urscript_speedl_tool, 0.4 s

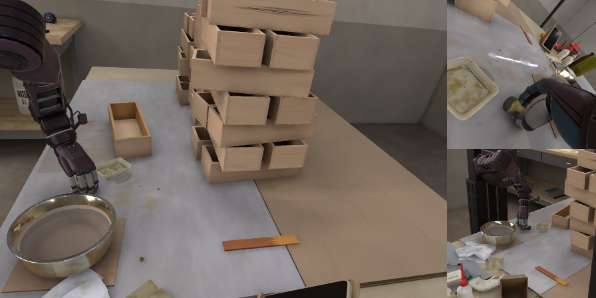R -293 493 612, -4 100 3, 81 5 -58, 15, tips 14 28 103, 18 54 105, 3 56 105, -11 53 103, -23 54 92. Camera 512, 5 50 87, 99 -10 0

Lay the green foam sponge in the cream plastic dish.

speedl(in_tool([0.016, 0.022, -0.043, 0.00, 0.00, -0.02]), a=5)
rq_move(255)
set_thumb([0.000, 0.003, 0.002])
set_index([0.000, 0.000, 0.000])
set_middle([0.000, 0.000, 0.000])
set_ring([0.000, -0.004, -0.001])
set_little([0.000, -0.003, 0.000])
